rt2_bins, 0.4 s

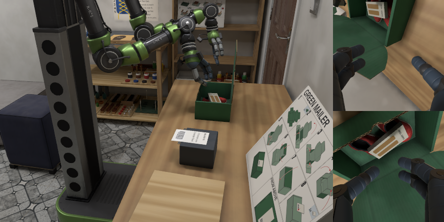R 533 -23 944, 51 16 -84, 25 91 32, 28, tips 0 -23 145, 12 23 147, -12 23 147. L 577 198 979, 26 -65 -71, -7 73 -68, 72, tips 0 45 146, 12 -44 147, -12 -44 147. Base. Camera 581 -1217 1378, -17 88 -44, 98 18 -1

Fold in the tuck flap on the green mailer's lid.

0 120 123 128 158 124 87 203 128 126 129 128 128 129 128 128 129 131 113 137 85 151 152 108 128 128 128 128 128 128 128 128 128 128 128 128
